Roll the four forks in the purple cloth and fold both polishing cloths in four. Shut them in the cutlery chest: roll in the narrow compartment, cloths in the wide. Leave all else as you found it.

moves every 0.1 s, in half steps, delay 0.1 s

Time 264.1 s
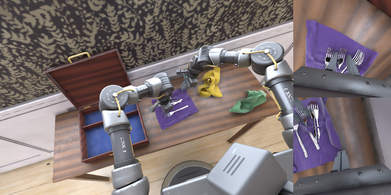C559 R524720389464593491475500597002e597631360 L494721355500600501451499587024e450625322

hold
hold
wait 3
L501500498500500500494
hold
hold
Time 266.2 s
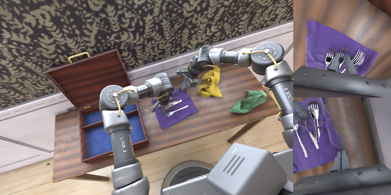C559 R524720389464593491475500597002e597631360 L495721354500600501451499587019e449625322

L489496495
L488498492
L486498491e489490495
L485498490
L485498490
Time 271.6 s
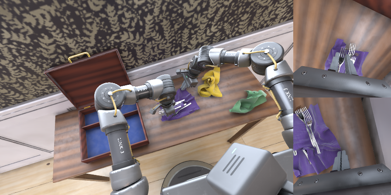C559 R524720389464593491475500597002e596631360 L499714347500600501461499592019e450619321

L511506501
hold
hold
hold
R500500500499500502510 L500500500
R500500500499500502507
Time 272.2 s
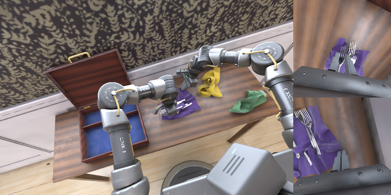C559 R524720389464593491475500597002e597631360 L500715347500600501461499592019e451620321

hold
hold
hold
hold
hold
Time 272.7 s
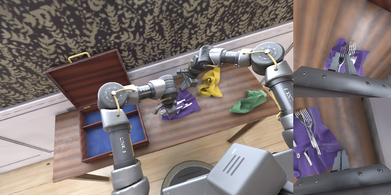C559 R524720389463593490475500597007e597631360 L500715347500600501461499592019e451620321

hold
R500498500500500500509
hold
hold
hold
R501496498500500500503
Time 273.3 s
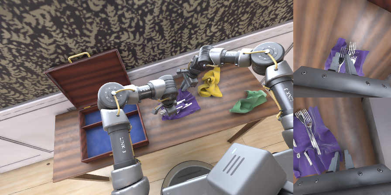C559 R524719389463593490475500597016e597631360 L500715347500600501461499592019e451620321

R503486499
R504472500500500500503
R506460501e506464496
R505456498e511464496
R502456486498498504500
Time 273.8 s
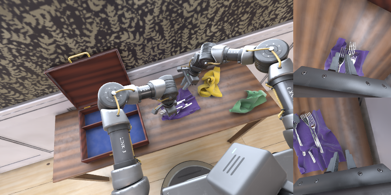C559 R525712389463593491475500597022e599626359 L500715347500600501461499592019e451620321

R500460471497496507505
R497464454496492513500
R496468443493490519500
R494474433492490521500
R493482432493490519500
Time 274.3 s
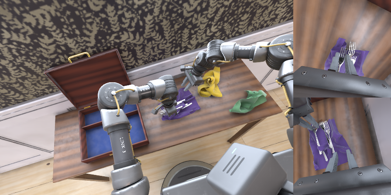C559 R525704377453587484469500595027e611624358 L500715347500600501461499592019e451620321

R488494432494492517500
R485500430494492517500
R480506431494492517500e529524499
R478508434493494514500
R476510444495496511500
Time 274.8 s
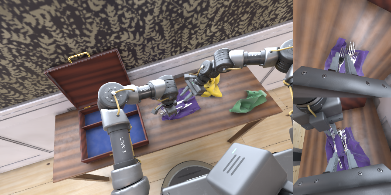C559 R521704361443579477463500593027e618630358 L500715347500600501461499592019e451620321

R477514456497496507500
R478520472
R477526482
R480530490
R486532493
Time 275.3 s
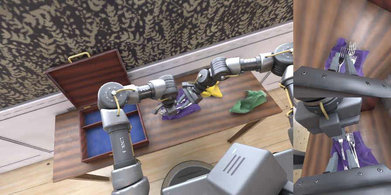C559 R515709353441577475461500592027e615635359 L500715347500600501461499592019e451620322

R491530496
R493528497
R495524497
R496518500
hold
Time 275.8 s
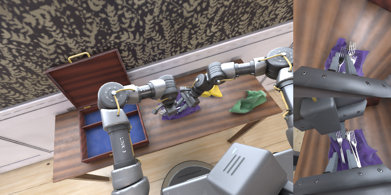C559 R514716353441577475461500592027e613640359 L500715347500600501461499592019e451620322

R500504500
hold
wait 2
R500498500500500500495
hold
hold
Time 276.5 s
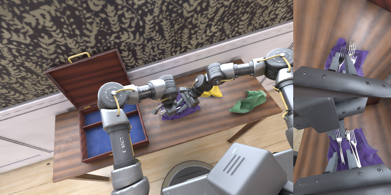C559 R514716353441577475461500592022e613640359 L500715347500600501461499592019e451620322

hold
R501500498500500500494
hold
R500502500
hold
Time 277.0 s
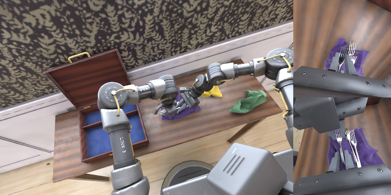C559 R514716353441577475461500592016e613641359 L500715347500600501461499592019e451620322

hold
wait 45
R499500497500500500497
R498500499500500500497
R500500500500500500497
hold
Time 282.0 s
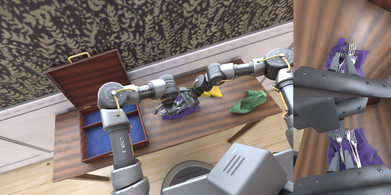C559 R514716353441577475461500592013e613641359 L500715347500600501461499592019e451620322

R500500500500500500497
hold
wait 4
R501498498500500500503
hold
L498500499
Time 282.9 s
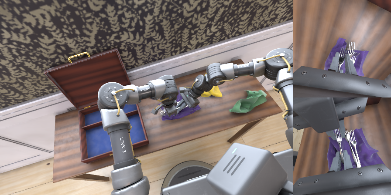C559 R514716353441577475461500592012e613641359 L500715347500600501461499592019e451620322

R500500500500500500497 L496500498
L493500497
L491498496
L489498495
L489500495
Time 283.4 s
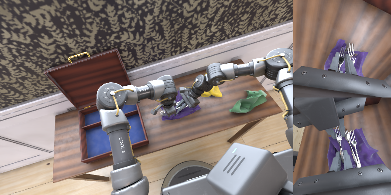C559 R514716353441577475461500592011e613641359 L498715347500600501461499592019e449619321

L489500495
L488500497499500502500
R500500500502500501503 L488500497
L489500495
L489500495
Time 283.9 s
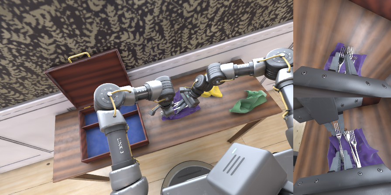C559 R514716353441577475461500592011e613641359 L496715346500600501461499592019e447619320

L491498496
L493498497
L493500497
R500500500500500500497
R500500500500500500496
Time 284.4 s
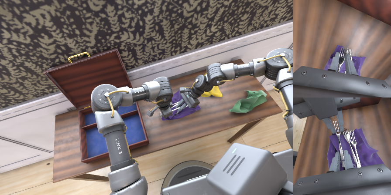C559 R514716353441577475461500592014e613641359 L494715345500600501461499592019e445619320

hold
R500500500500500500503
hold
hold
hold
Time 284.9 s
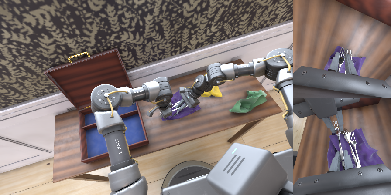C559 R514716353441577475461500592013e613641359 L494715345500600501461499592019e445619320

hold
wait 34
L496498498
L495498497
L493500497
L491500496
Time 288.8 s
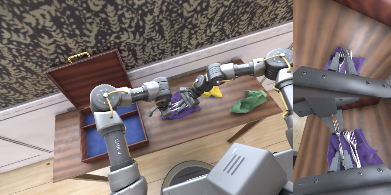C559 R513716353441577475461500592013e613641359 L493715344500600501461499592019e444619319

L491500496
L489500495
L491500496
L491500496
L493498497
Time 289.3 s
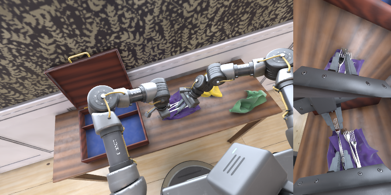C559 R513716353441577475461500592013e613641359 L491715343500600501461499592019e442619319

L493498497
hold
L498500499
hold
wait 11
L496500498
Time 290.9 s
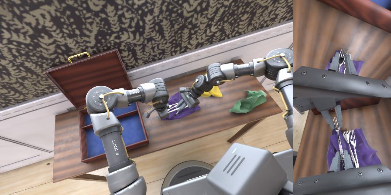C559 R513716353441577475461500592013e613641359 L490715343500600501461499592019e441619318

L491500496
L486500493
L484500492
L483500494
L483498494
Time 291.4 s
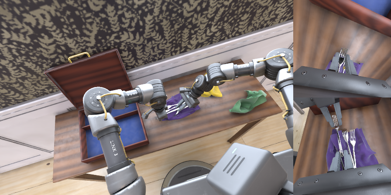C559 R513716353441577475461500592013e613641359 L487715342500600501461499592019e438619317

L483498494
L486500493
L487500494
L489500495
hold
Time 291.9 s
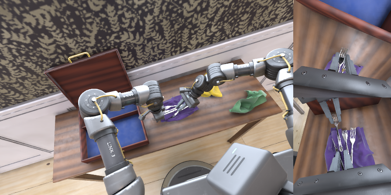C559 R514716353441577475461500592013e613641359 L483715340500600501461499592019e435619315

hold
hold
hold
R500500500500500500488
hold
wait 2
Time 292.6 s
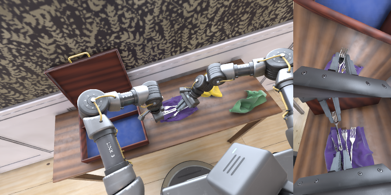C559 R514717353441577475461500592005e613641359 L483715340500600501461499592019e434619315

R501498498
hold
hold
R500500500
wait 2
L498500499
L496500498
L495500497
